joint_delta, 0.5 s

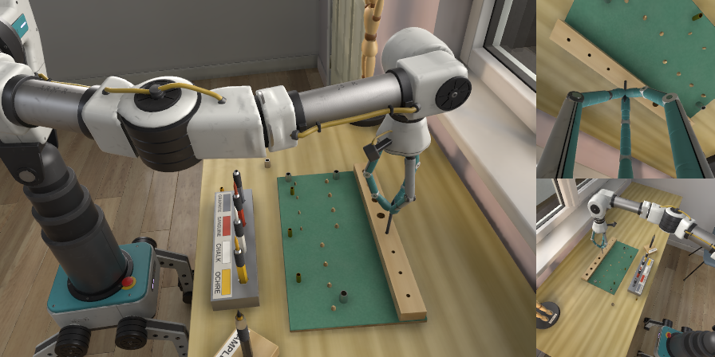R joints 92 31 -78 37 -101 93 92, 754 -312 847, 0 0 -100, -5 100 0, 2, tips 0 -7 199, 5 3 200, -8 4 199. Torso joints 264. Base. Camera 499 -843 1411, 4 76 -65, 99 -12 -8

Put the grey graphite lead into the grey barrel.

R504507500515501506507498t500507497i492495496m508495496
